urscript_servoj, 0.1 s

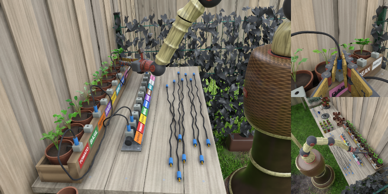R joints 10 41 67 42 -147 61 -17, 833 -271 150, 78 -62 -6, -62 -78 2, 12. Torso joints 313. Base. Camera 524 1026 579, 13 -88 -45, -99 -11 -7
servoj([0.1688, 0.7089, 1.1751, 0.7282, -2.5586, 1.0627, -0.2952])
rq_move(232)
set_torso([0.313])
set_base([0.000, 0.000, 0.0000])

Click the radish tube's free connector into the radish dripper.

servoj([0.1689, 0.7256, 1.1708, 0.7233, -2.5566, 1.0557, -0.2943])
rq_move(255)
set_base([0.000, 0.000, 0.0006])
